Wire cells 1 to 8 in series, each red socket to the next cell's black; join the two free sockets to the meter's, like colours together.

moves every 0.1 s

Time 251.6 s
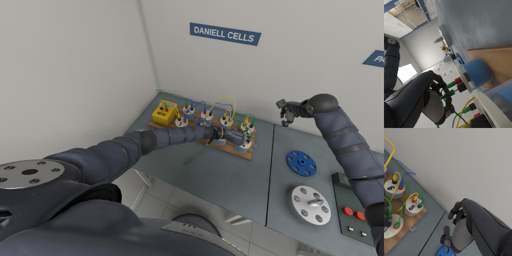C553 R605624357504600498521501598009t518530607i518564608m506544574r490540566l479539560e616592257 L572653360577521560439500579002t518466606i519442608m507455563r490458556l478458551e458606316

hold
L499498501
L499496500
L500494500
L500494500
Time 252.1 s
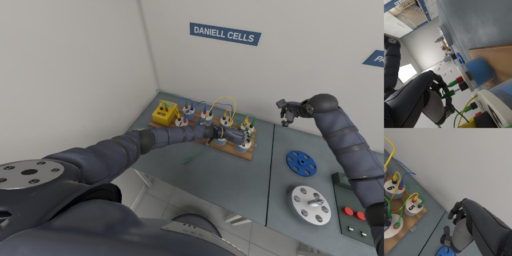C553 R605624357504600498521501598009t518530607i518564608m506544574r490540566l479539560e616592257 L571652360577521560439500579002t518466606i519442608m507455563r490458556l478458551e457605317

hold
hold
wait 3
L501500499
L502500498
hold
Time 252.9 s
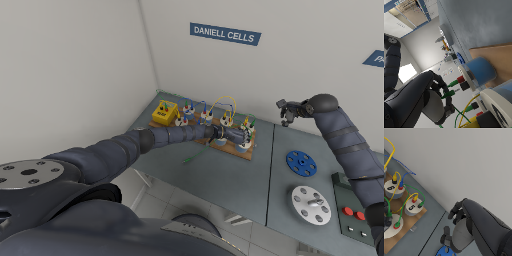C553 R605624357504600498521501598009t518530607i518564608m506544574r490540566l479539560e616592257 L572651360577521560439500579002t518466606i519442608m507455563r490458556l478458551e457605317

L500501499
L500502500
L500503500
L500503500
L499503500
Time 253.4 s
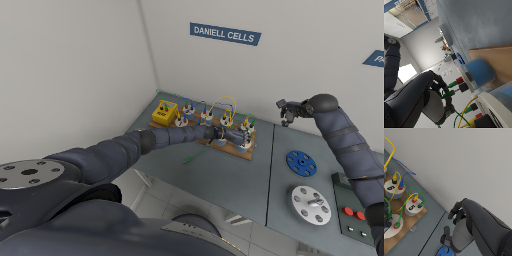C553 R605624357504600498521501598009t518530607i518564608m506544574r490540566l479539560e616592257 L572652359577521560439500579002t518466606i519442608m507455563r490458556l478458551e458605316

L499503500
L500503500
L500503500t501494497i501506498m500499499
Lt501493496i501507497
Lt502492496
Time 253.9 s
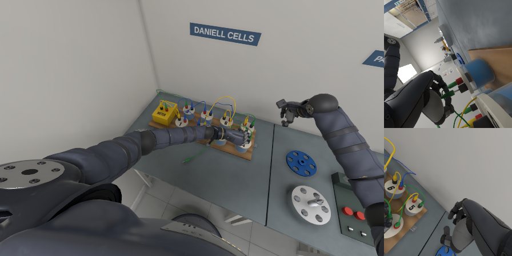C553 R605624357504600499521500598009t518530607i518564608m506544574r490540566l479539560e616592258 L572653359577521560439500579002t517465606i518442608m507455563r490458556l478458551e459606316

Lt502491495i502509495
Lt502490495i502510494
hold
Lt502492496i501509495
Lt501495498i501505498r499499499
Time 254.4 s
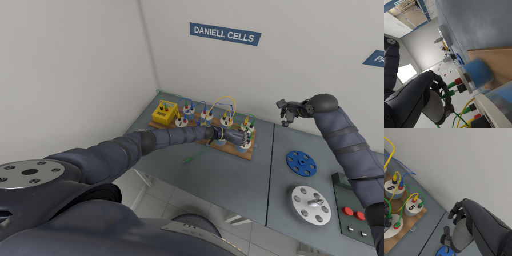C553 R605624357504600498521501598009t518530607i518564608m506544574r490540566l479539560e616592257 L572653359577521560439500579001t517465605i518443608m507454563r490458556l478458551e458606316

Lt501496498i501504498
L500497500
L500495500
L500494500
L500495500
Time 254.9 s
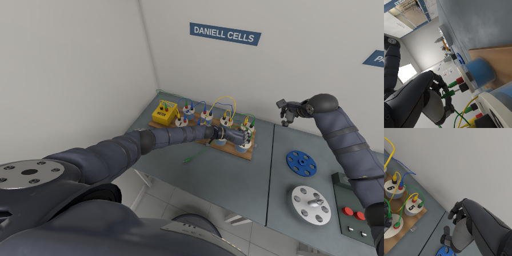C553 R605624357504600498521501598009t518530607i518564608m506544574r490540566l479539560e616592257 L572652359577521560439500579002t518465606i519442608m507454563r489457556l478458551e458605317

hold
hold
hold
L500499500
hold
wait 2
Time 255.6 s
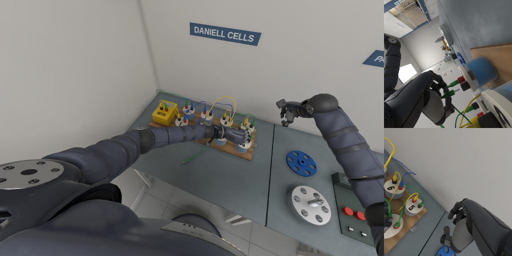C553 R605624357504600498521501598009t518530607i518564608m506544574r490540566l479539560e616592257 L572651359577521560439500579002t518465605i519442608m507454563r489457556l478458551e457605317

R497500489500499498500
R494502477500496497500
R492506467499491494500
R491509462499487491500
R490514461499485489500
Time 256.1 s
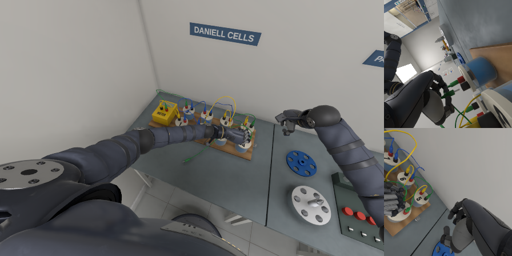C553 R602626345514599499510500600009t518530607i518564608m506544574r490540566l479539560e620594247 L572651360577521560439500579002t518465605i519442608m507454563r489457556l478458551e457605317

R490519463499484489500e513498468
R491523467499485489500
R492527469500485489500
R492530471501484489500
R493530471502484489500
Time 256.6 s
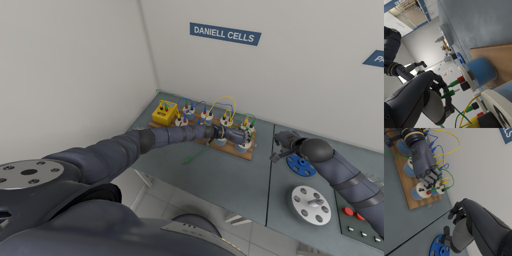C553 R598639327534594506481500598009t518530607i518564608m506544574r490540566l479539560e625594230 L572651359577521560439500579002t518465605i519442608m507454563r489457556l478458551e457605317

R493529471503485489500
R492528469503485490500
R491524466504485490500
R491520464505485490500
R491515462505486491500
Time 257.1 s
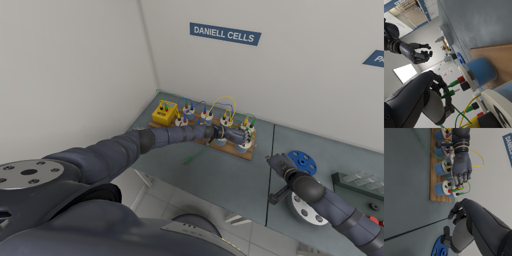C553 R595652310547585525454500589009t518530607i518564608m506544574r490540566l479539560e627592213 L572651359577521560439500579002t518465605i519442608m507454563r489457556l478458551e457605317

R491511462504488492500
R492506469502492495500
R494503478501496498500
R497501488
R498500495
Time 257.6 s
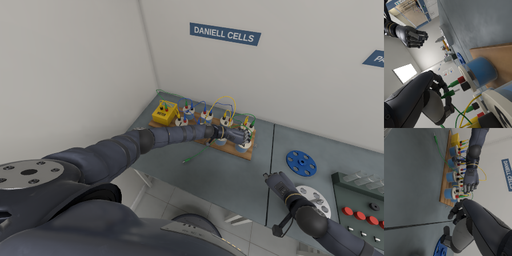C553 R591655297550580535443500582009t518530607i518564608m506544574r490540566l479539560e628588201 L572651360577521560439500579002t518465605i519442608m507454563r489457556l478458551e457605317

hold
R501500500
Lt501496499i501505497
hold
hold
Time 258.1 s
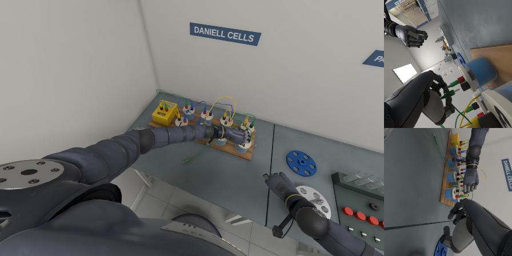C553 R591655296550580534443500582009t518530607i518564608m506544574r490540566l479539560e628588201 L572651359577521560439500579002t518466606i519443608m507454563r489457556l478458551e457605317

hold
L499500500499500500500
L498501500498500499500
L498501500
hold
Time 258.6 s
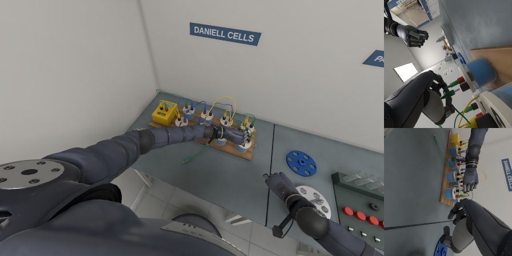C553 R591655296550580534443500582009t518530607i518564608m506544574r490540566l479539560e628588201 L571651359577522560439502579002t518466606i519443607m507454563r489457556l478458551e457605317

L500501500
L500503500
L500504500
L500503500
L500502500
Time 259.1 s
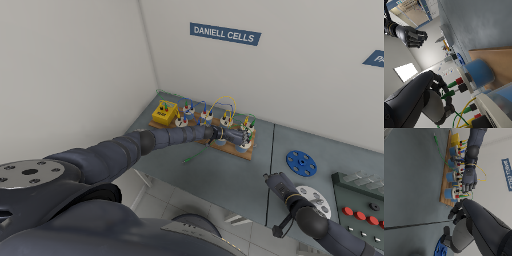C553 R591655296550580534443500582009t518530607i518564608m506544574r490540566l479539560e628588201 L572653359577522560439502579002t518466606i519443607m507454563r489457556l478458551e458606316

L499502500
hold
hold
hold
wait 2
L500501500t501492496i501507497m500501501r500500501
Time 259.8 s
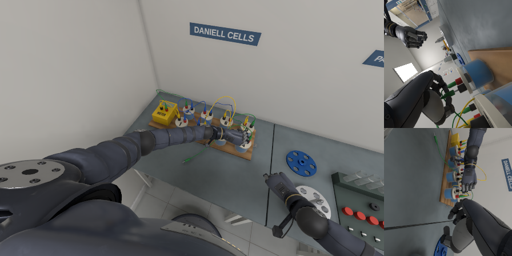C553 R591655296550580534443500582009t518530607i518564608m506544574r490540566l479539560e628588201 L571653359577522560439502579002t518466606i519443607m507455563r489457556l478458551e458606316

L499502500t501490495i501509496
L499503500
L499505501t502490495m500500499r500500499
L500507501t502489495i502510495
L499509501t502487493i502512493
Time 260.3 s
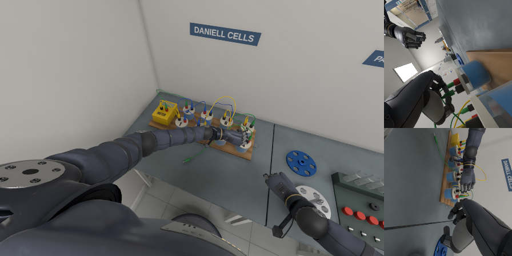C553 R591655296550580534443500582009t518530607i518564608m506544574r490540566l479539560e628588201 L571655360577521560439502579001t518465606i519443608m507455563r490457556l478458551e459607316

L499510501t502485492i503514491
L498512502t503484491i502516489
L497515503t503482490i500518488
L498514503t504480488i503519487
L497512502
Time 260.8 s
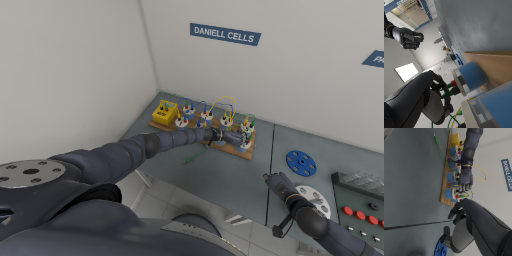C552 R592655297550579534443500582009t518530607i518564608m506544574r490540566l479539560e629588202 L572657361578521559439503579000t516464605i519443607m507455562r490457556l478458551e463607315

L497511502t504481489
L498509502
L498506501
L498504500
L498502500
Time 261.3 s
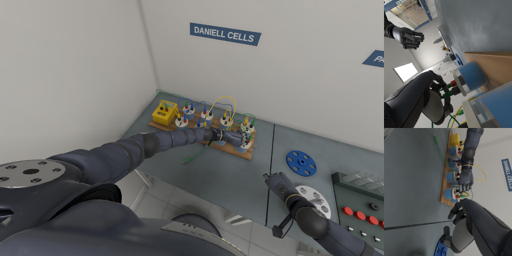C553 R591655296550580534443500582009t518530607i518564608m506544574r490540566l479539560e628588201 L571657360577522559439502579000t516464605i519443608m507455562r490457556l478458551e461607315

hold
L499502500
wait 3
L499500500t503484491i503516490
L499498500t502490495i502511494
L499497500t501496498i501504498
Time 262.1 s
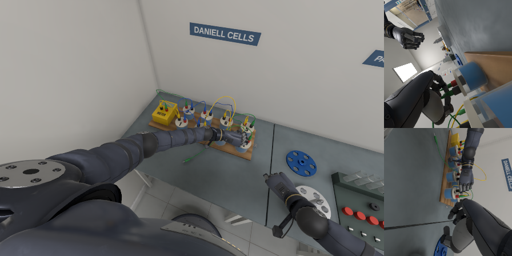C553 R591655296550580534443500582009t518530607i518564608m506544574r490540566l479539560e628588201 L571657360577522560439502579000t517464605i519443608m507455562r490457556l478458551e460607315

L498496500t500501500i499500500
L494493497501500501500t499502500i499499500
R498499500 L489488493502500501500t499503499i499498499
R490496504 L483488492t499504500i500497499
R479493509499500502500e496511514 L480490493t500503500i499495499m500501502r500501502l500501501
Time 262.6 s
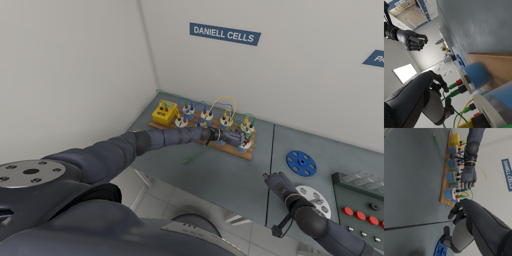C553 R590655297550580534443500582009t518530607i518564608m506544574r490540566l479539560e628589202 L567653358577522560438500579005t516468605i519439608m507455562r490457556l478458551e452606316

R466495515496501506500 L474487494i499497500m500501506r500502504l500502504
R457499520494501509500 L467484494t501501501m499500507r501503505l501503504
R452503522492501511500 L463483494499499501500m499500506r500501506l501501505
R453503521492501511500 L464483494498496503500m500500506
R462503517494501509500 L472485495495492505500m500501504r500499503l501500503
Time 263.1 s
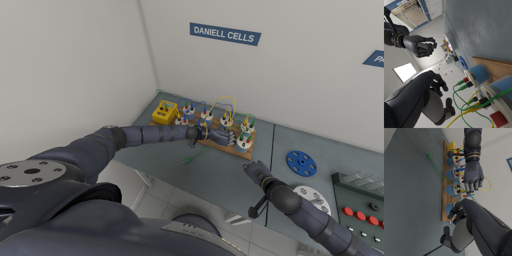C553 R568655306537590524445501583009t518530607i518564608m506544574r490540566l479539560e620603217 L550645354575524562436500577008t517469606i518436608m506457571r490459563l478461557e431601317

R472503512496501507500 L480488496493488507500m500500502r500500502l500500502
R479503510497501506500 L485490497492486508500m500500501r500500502l500500502
R481503509497501506500 L486491498491485508500
R481503509497500505500 L486492499491485507500
R480502509497500505500 L485492499491485507500r500501501
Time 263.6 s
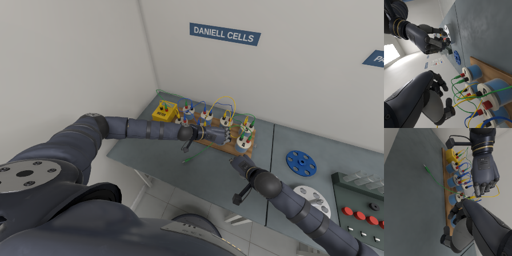C553 R554657312527595517446500584009t518530607i518564608m506544574r490540566l479539560e612610227 L540640353553543573419500559008t517469606i518436608m506457574r490459566l478461559e421590321

R479502510497501505500 L484491499490485507500
R479503509497501505500e489506516 L485491500489486506500
R481503509497500505500 L486491500489486505500
R481503509497500506500 L487490501490485505500
R480503509497501506500 L487490501489485504500
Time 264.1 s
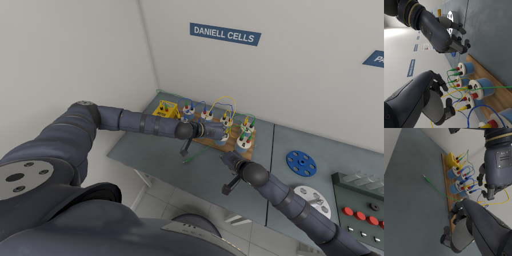C553 R543659316518598511446500584009t518530607i518564608m506544574r490540566l479539560e605614235 L531636353527562574406500534008t517469606i518436608m506457574r490460566l478461559e419582325

R480503509497501505500 L487489502489485503500
R480503509497500505500 L487489504489485503500
R480504509497500505500 L487489505488486503500
R480504509497501505500 L489489507488486502500
R481504509497501505500 L491488509488485501500
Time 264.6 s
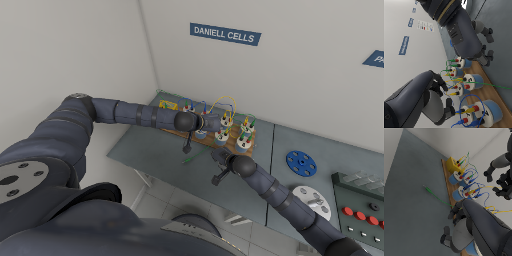C553 R532661321509599505447500585009t518530607i518564608m506544574r490540566l479539560e598617242 L523631355505578563400500508008t517469606i518436608m506457574r490460566l478461559e419576327

R481504509497501505500 L493488511488485500500
R480504509497500505500 L494489512489485500500
R480504509497500506500 L493490512489485499500
R480505509497501506500 L492491512488485498500
R481505509497501505500 L490491512488486498500
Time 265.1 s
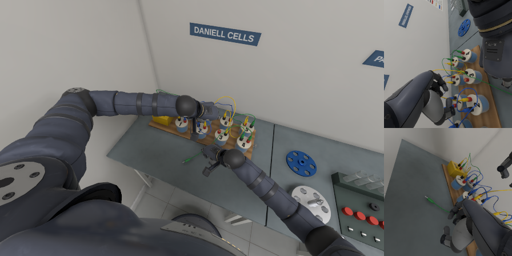C553 R521663325499600499448500586009t518530607i518564608m506544574r490540566l479539560e590619247 L518626360491590543402500480008t517469606i518436608m506457574r490460566l478461559e419573329

R480505509497500505500 L488492511489486497500
R480506509498500505500 L487493510489485496500e494494499
R481506508498501505500 L486495509489485496500e493493499
R482507508497501505500 L485495509490485496500
R482507509497501505500 L485496507490485495500
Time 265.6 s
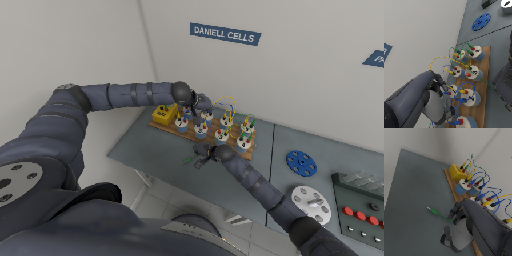C553 R510666330490599493449501586009t518530607i518564608m506544574r490540566l479539560e581620253 L511622365489597521411500454008t517469606i518436608m506457574r490460566l478461559e416569328

R482508509497501505500 L484496507490485494500
R481510508497500506500 L483497506490486493500
R480513509498500505500 L480498506491486493500
R480516509498501504500 L479499506492487494500
R484518506 L480499505495491496500
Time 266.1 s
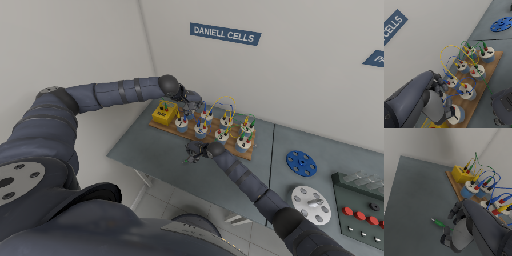C553 R499673334481597488450501586009t518530607i518564608m506544574r490540566l479539560e572620258 L502621367498600502427500432008t517469606i518436608m506457574r490460566l478461559e408569324

R490518504500500501500 L483499504498496498500
R495512502 L490499502499499499500
R499506500 L496500500
hold
hold
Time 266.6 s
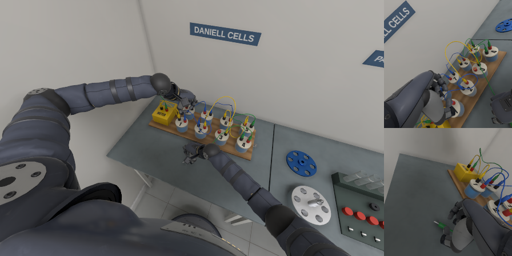C553 R496678336480597488450500586009t518530607i518564608m506544574r490540566l479539560e568620259 L497621368500600500429500429008t517469606i518436608m506457574r490460566l478461559e404568322

hold
hold
R500507500500501501500
R500514500500502501500
R500516500
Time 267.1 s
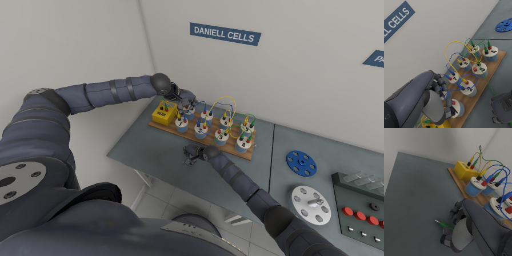C553 R496682336479597488451500587009t518530607i518564608m506544574r490540566l479539560e567620258 L497621368500600500429500430008t517469606i518436608m506457574r490460566l478461559e404568322

R500514500
R500512500
R500508500
R500505500
R500503500
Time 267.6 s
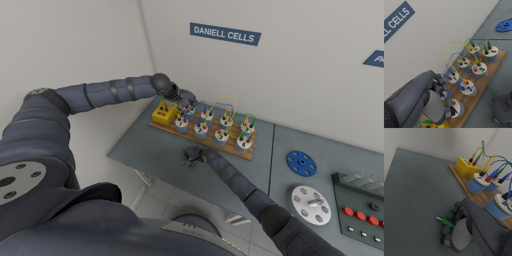C553 R496687336479597488451500587009t518530607i518564608m506544574r490540566l479539560e565620258 L497621368500600500429500430008t517469606i518436608m506457574r490460566l478461559e404568322

hold
hold
Rt500504500i501496500
Rt500505500i501495500
Ri501495500
Ri500495500
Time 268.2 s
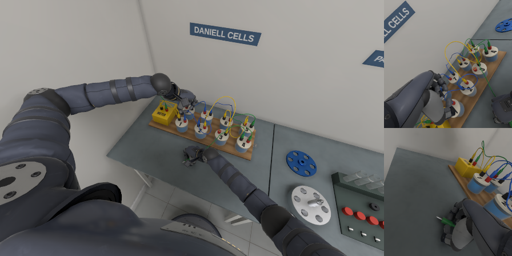C553 R496687336479597488451500587003t518533606i519560608m506544574r490540566l479539560e565620259 L497621368500600500429500430008t517469606i518436608m506457574r490460566l478461559e404568322

Rt500498500i500499500
Rt500501498i500497498m500500499r500500499l500500499
Rt501504497i501495496m500500497r500500497l500500497
R501501499t500507497i501494497
Rm500500497r500500497l501500497
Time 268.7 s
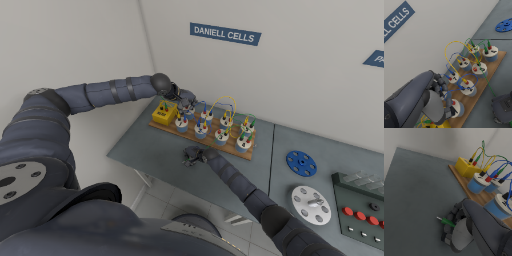C553 R496687336479597488451500587002t518534605i519558607m507544572r490540564l479539557e565620258 L497621368500600500429500430008t517469606i518436608m506457574r490460566l478461559e404568322

Rt500504499i501495499m500500497r500500497
Rt500502500i500497500m500500497r500500497l501501498
Ri500497499m500500497r500500497l500500498
Rt501503498i501496498m500500497l500500498
R501500500t501504498i501495498m500500497r500501498l500500498
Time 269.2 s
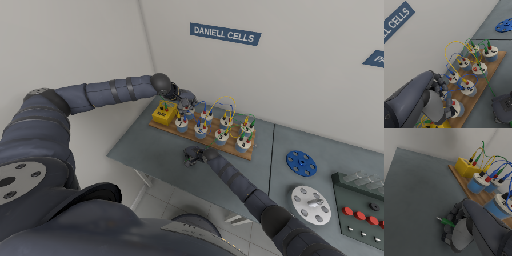C553 R496687336479597488451500587002t518534606i518558608m507544567r490540560l479540554e565620258 L497621368500600500429500430008t517469606i518436608m506457574r490460566l478461559e404568322

R503493502t501505497i501494497m500500497r500501498l500501498
R505484504t500504498i501495498r500501498
R508475507502500497500t500502499i501497499m500501498r500501499l500501499
R510470508504500492500m500501500r500502499
R510470508507500488500i500496498e509495506
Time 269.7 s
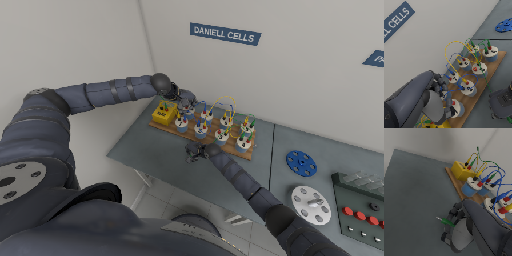C553 R500677338484598491451500587002t518534606i519558608m507545564r490542557l478541552e568619259 L497621368500600500429500430008t517469606i518436608m506457574r490460566l478461559e404568322

R509473508509500484500
R510476508509500483500i500497498
R510476508509500483500t500503499i501496498
R511477508509500482500t500502499i501497498
R511476509510500482500
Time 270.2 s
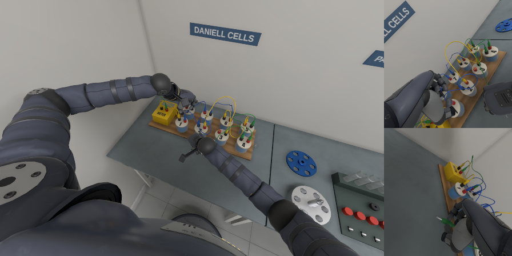C553 R507664343514599508451500587003t518534606i519558608m507545564r490543557l478541552e570617263 L497621368500600500429500430008t517469606i518436608m506457574r490460566l478461559e404568322

R512477510510500482500r499500501l500500501
R513479510509500483500m500500501
R514480511509500483500
R515482511509500482500
R516483513510500482500
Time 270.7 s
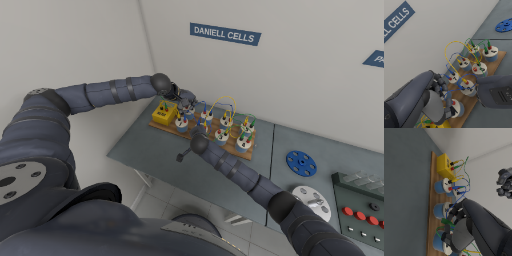C553 R515652350545586525451500587003t518534606i519558608m507545565r490542558l478541553e569613268 L497621368500600500429500430008t517469606i518436608m506457574r490460566l478461559e404568322

R518485514509500483500
R520488515509500483500
R520492515509500482500
R521496515510500482500e503492509
R521499516510500483500
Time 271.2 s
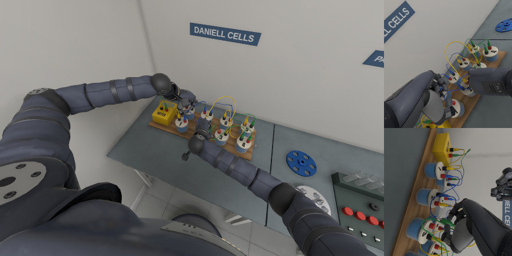C553 R526646358569561538451500587003t518534606i519558608m507545565r490542558l478541553e570609273 L497621368500600500429500430008t517469606i518436608m506457574r490460566l478461559e404568322

R522501517510500483500
R522502517509499483500
R523504517509499482500
R523507517509500484500
R518511514506500490500
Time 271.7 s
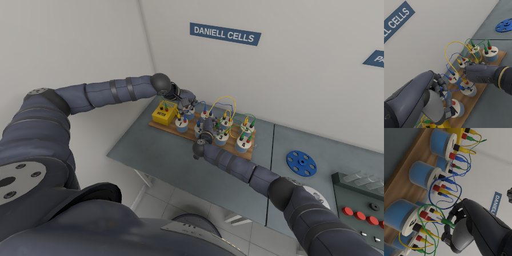C553 R539646368583529547451500587003t518534606i519558608m507545565r490542558l478541553e569607275 L497621368500600500429500430008t517469606i518436608m506457574r490460566l478461559e404568322

R513512510503500495500t500503499i500496499l501500500
R507509505
R502505501
hold
hold
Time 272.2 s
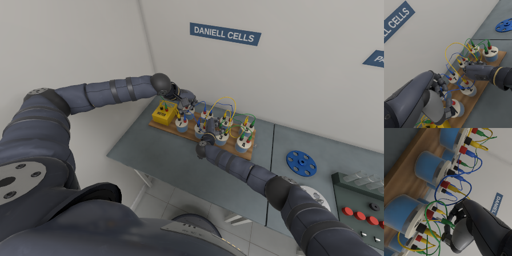C553 R542650371584524548451500587003t518534606i518557608m507545565r490542558l478541553e567607276 L497621368500600500429500430008t517469606i518436608m506457574r490460566l478461559e404568322

R501500500
hold
hold
hold
hold
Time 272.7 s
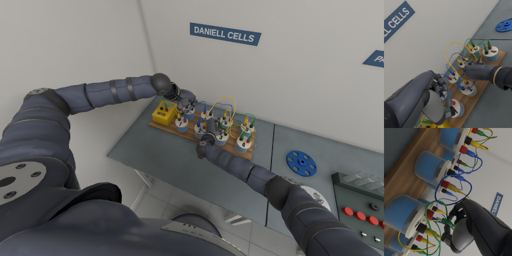C553 R542650371584525548451500587003t518534606i518557608m507545565r490542558l478541553e568607276 L497621368500600500429500430008t517469606i518436608m506457574r490460566l478461559e404568322

R500503500t500505498i501495498
R500505501i501494497m500500499r500500499l500500499
R499506501
R499504500m500500498r500501498
R500504499
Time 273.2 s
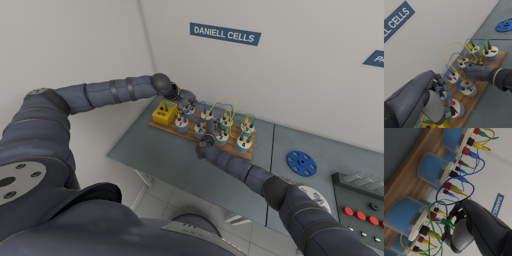C553 R542652371585525547451500587002t517534606i518557608m507545563r490543557l478541552e566607276 L497621368500600500429500430008t517469606i518436608m506457574r490460566l478461559e404568322

R500503499
R500503500
R500502500
hold
hold
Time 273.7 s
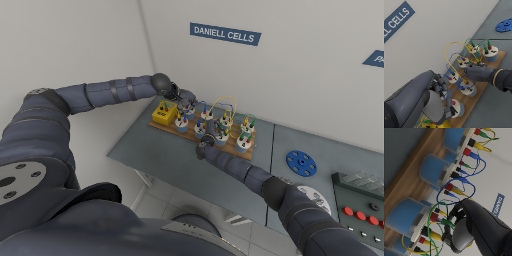C553 R542653371584525548451500587002t517534606i518557608m507545563r490543556l478541552e565607275 L497621368500600500429500430008t517469606i518436608m506457574r490460566l478461559e404568322

R501501500
hold
hold
Rt501507497i501493497
R500501499t501512494i502489494m500500501r500500501
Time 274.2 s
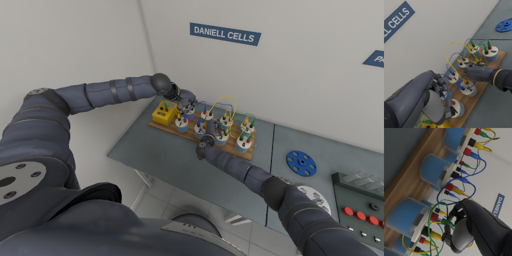C553 R542654372584525548451499587002t517534606i518557608m507545563r490543556l478541552e565608276 L497621368500600500429500430008t517469606i518436608m506457574r490460566l478461559e404568322

R501503499t502517491i503484490
R501505499t503519489i504482488r500500499
R501508499499500499500t503520488i504481487m500500499r500500499
R501510498t503520487i504480486l500501499
R502512498
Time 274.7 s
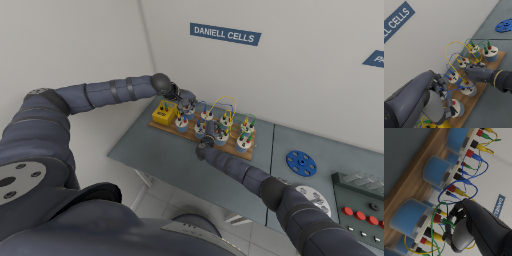C553 R542655372585524548451500587000t516536606i519557608m507545563r490543556l478542551e564608276 L497621368500600500429500430008t517469606i518436608m506457574r490460566l478461559e404568322

R503513498
R503515497t505520488
R503516497499500500500
R503515498
hold
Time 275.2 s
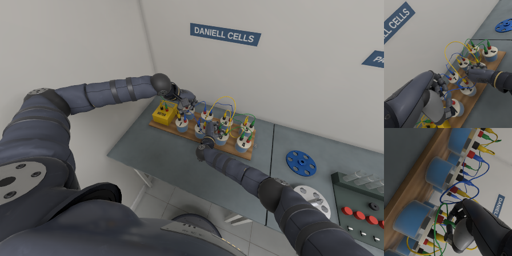C552 R542657372584524548451499587000t513537605i518557608m507545563r490543556l478542551e563608276 L497621368500600500429500430008t517469606i518436608m506457574r490460566l478461559e405568323

R503510498
R503507499 L501501503
R502505500
R502504500
R502504500
